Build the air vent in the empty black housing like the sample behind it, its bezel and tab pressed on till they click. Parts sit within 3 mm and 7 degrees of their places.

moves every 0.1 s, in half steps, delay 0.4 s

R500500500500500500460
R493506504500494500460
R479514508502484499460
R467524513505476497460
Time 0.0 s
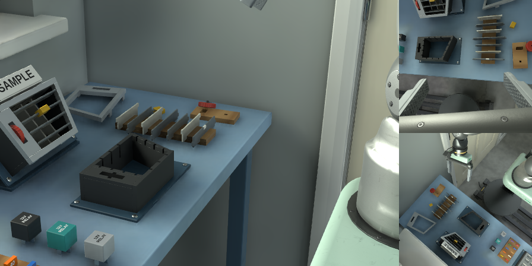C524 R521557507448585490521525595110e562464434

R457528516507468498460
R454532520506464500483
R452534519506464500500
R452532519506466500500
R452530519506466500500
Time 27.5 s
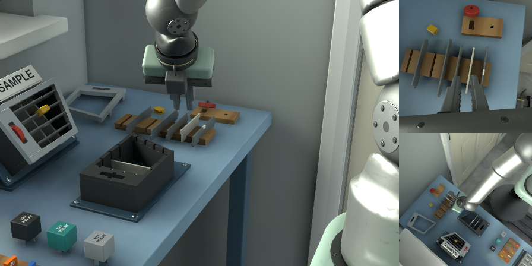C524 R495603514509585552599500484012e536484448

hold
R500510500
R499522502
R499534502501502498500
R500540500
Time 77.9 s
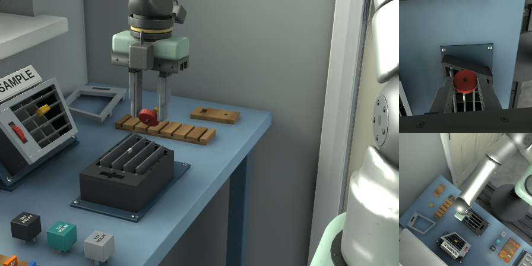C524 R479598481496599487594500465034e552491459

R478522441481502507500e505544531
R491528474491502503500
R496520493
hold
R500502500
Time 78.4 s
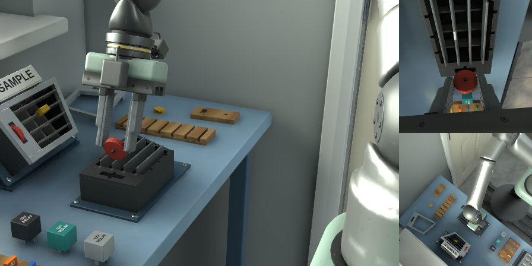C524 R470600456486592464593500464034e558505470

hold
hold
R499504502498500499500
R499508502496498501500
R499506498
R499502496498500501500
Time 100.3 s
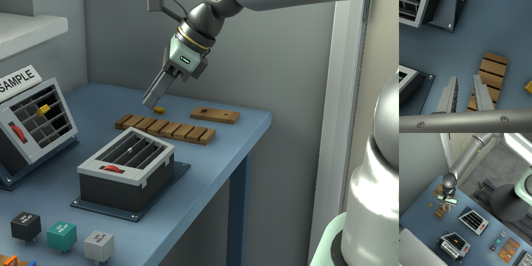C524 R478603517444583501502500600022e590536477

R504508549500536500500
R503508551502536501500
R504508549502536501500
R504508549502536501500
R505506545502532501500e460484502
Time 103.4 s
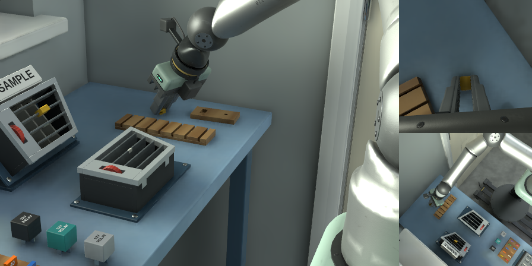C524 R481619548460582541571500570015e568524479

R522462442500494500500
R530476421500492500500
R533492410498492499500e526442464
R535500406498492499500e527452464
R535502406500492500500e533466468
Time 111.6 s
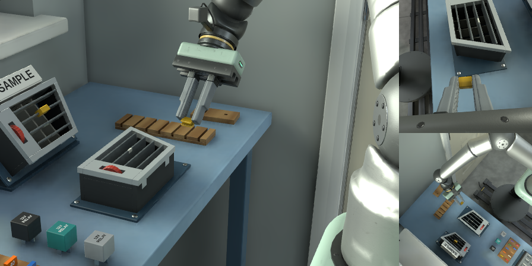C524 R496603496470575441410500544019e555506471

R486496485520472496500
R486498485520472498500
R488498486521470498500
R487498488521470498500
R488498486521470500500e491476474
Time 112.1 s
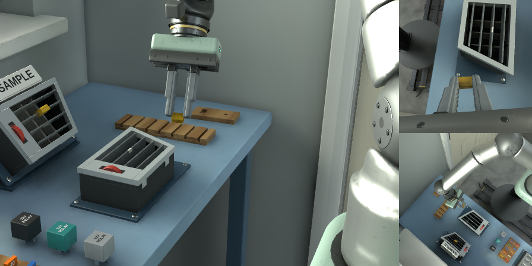C524 R492600492493588453401500514019e544497463

R486498485520470502500
R486496485522472504500
R486498485522472504500
R486498485519470506500
R486498485519470508500
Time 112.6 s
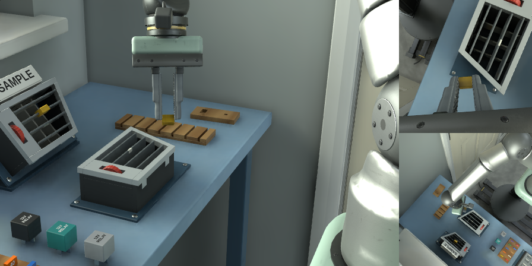C524 R488600488504595469401500488019e540491457

R488498486520472508500
R486496485520470508500
R486496485518470510500
R488498486517472512500
R488498486517472513500
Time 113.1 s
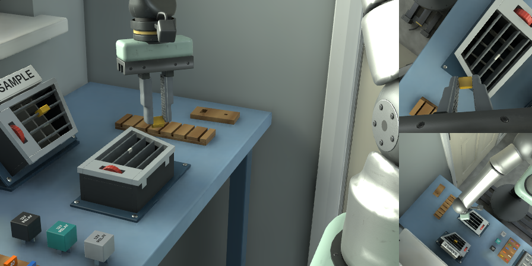C524 R484599485504599490408500461019e538484449

R486498485517470513500
R487498488517470513500
R487498488514470515500
R488498486514472517500
R486498485514472517500
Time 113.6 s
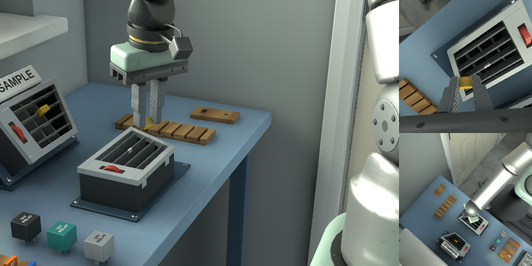C524 R480598480492599509425500434019e540477439

R486500485511470518500
R485504487509470517500
R487510488509472517500
R491522489506480514500
R496528493503488509500
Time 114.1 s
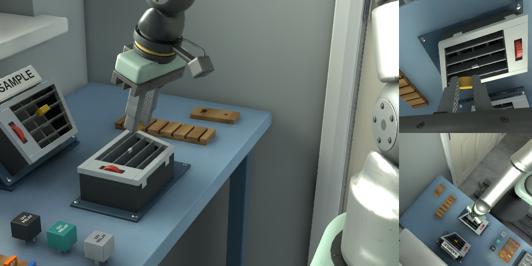C524 R476598476475595517444500417019e543475435

R497518497
hold
R502500501500500500500
hold
R500502500
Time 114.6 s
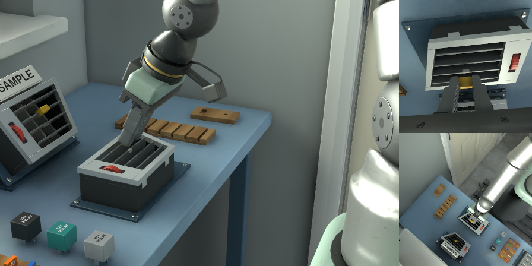C524 R474603474460590517461500408019e545477440

R500504500500498500500
R500506500
R502506499
hold
R502502499
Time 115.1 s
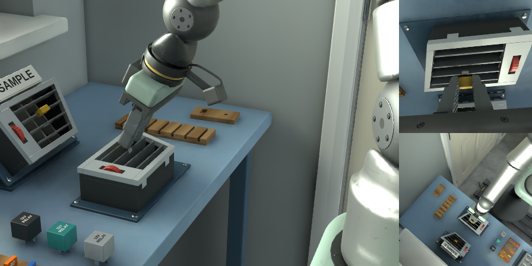C524 R474603474460590516462500407019e545477440

R502502499502500501500
R502502499503500509500
R504502499507500517500
R504502499510500524500
R501504498511500526500e486502498
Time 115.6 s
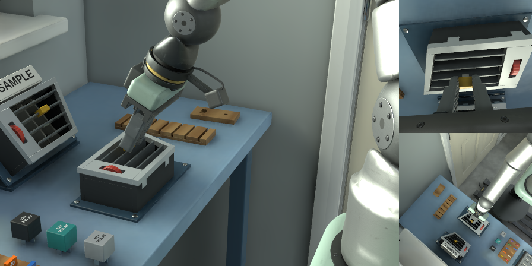C524 R475604473460590517462500407019e544477440

R502504501509500519500
R499504502505500512500
R499504502503500505500
hold
R500500500
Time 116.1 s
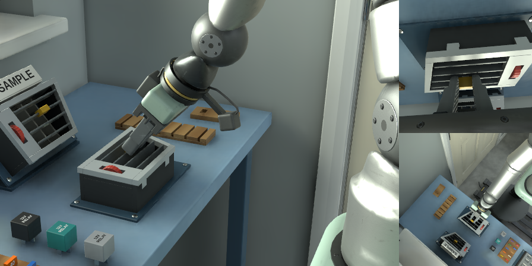C524 R475605473443579523463500407019e542477439

hold
hold
R500506500498500499500
R498514499499500498500
R498520499497500495500
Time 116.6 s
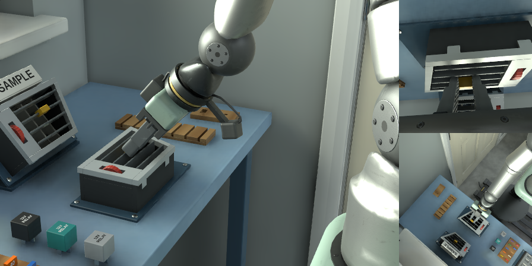C524 R475605473441577524463501407019e541478440

R498526499
R500520500
R500512500499500498500
R500506500
R500500500498500499500
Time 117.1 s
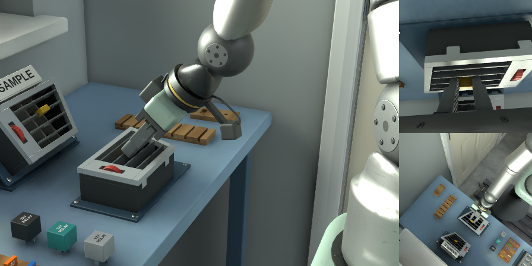C524 R475606473441577524463501407019e541478441

R500498500
hold
hold
R502498501502500501511
hold
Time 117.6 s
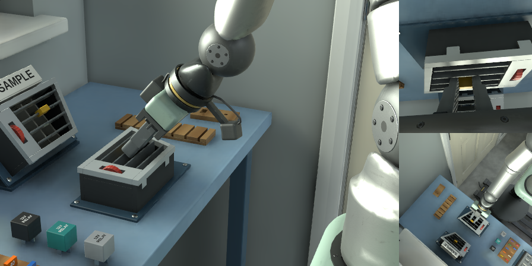C524 R475606473441577524463500407019e542478441

R501498498500500500500
R500490500
R500474500
R507450506
R515434513500500500540
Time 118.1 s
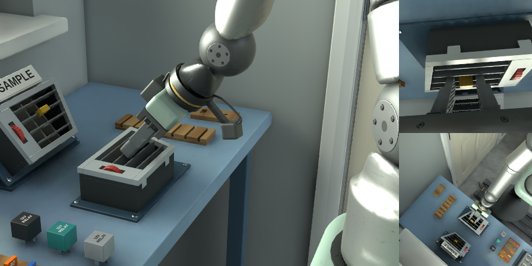C524 R475605473441577524463500407030e542478440

R528440525500500500540e569480473
R538458534500500500540e563490486
R544468540499500502521e553494489
R551470545e527492481
R554472550e507488475
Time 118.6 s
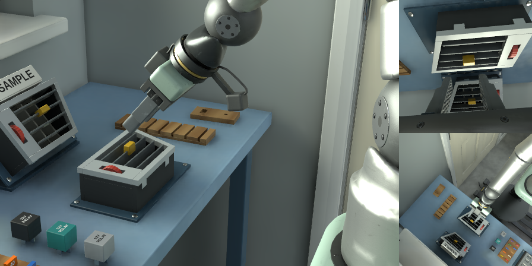C524 R478594475441577524463501407054e550473434

R556472550e503490478
R556472548e505494483
R545480539
R530488526
R515492513
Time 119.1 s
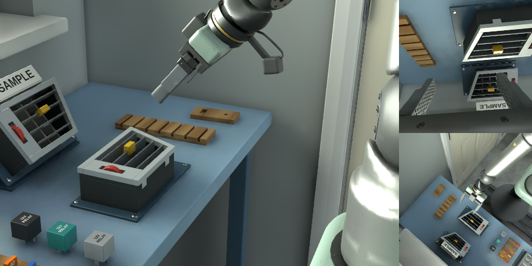C524 R493584489440576524462500407090e561469427

hold
hold
hold
hold
hold
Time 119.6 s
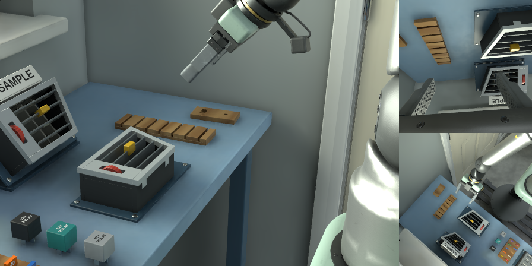C524 R500580495440576524462500407090e562469425

hold
hold
hold
hold
hold
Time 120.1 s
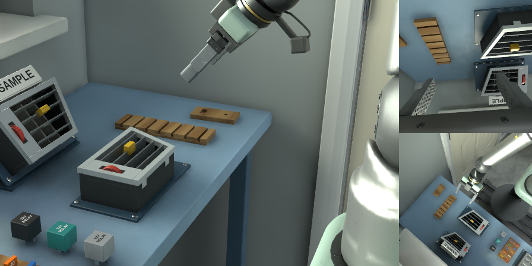C524 R500580495440576524462500407090e562469425

hold
hold
hold
hold
hold
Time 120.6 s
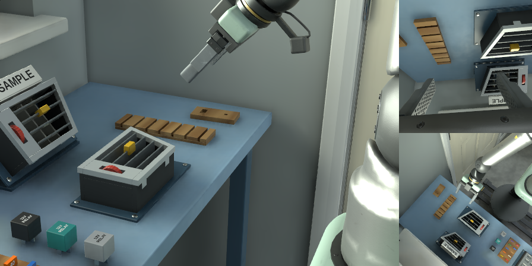C524 R500580495440576524462500407090e562469425

done
